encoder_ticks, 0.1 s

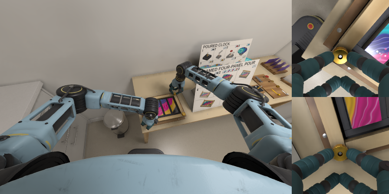R joints 63 31 -78 62 71 -77 -54, 562 -220 43, -1 0 -100, 7 100 0, 15, tips 19 -16 131, 19 15 131, -19 5 127, -19 -8 128. L joints 65 14 -101 104 -118 80 54, 314 -25 42, 0 -1 -100, 75 -66 0, 15, tips 18 16 130, 19 -16 131, -19 -6 127, -19 7 127. Torso joints 760. Base. Head 0 57. Camera 124 -1 646, 54 0 -84, 0 -100 0
2767,2395,1156,2758,2851,1167,1430,15,19,-16,131,19,15,131,-19,5,127,-19,-8,128,2787,2209,895,3237,703,2957,2663,15,18,16,130,19,-16,131,-19,-6,127,-19,7,127,760,0,0,2048,2049,2700

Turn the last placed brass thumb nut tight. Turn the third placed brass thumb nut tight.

2756,2415,1172,2776,2843,1158,1834,1,19,-4,127,19,-2,124,-19,-2,124,-19,-1,125,2846,2215,838,3265,739,2914,2292,1,18,5,127,19,1,124,-19,1,124,-19,0,124,759,0,0,2048,2051,2700
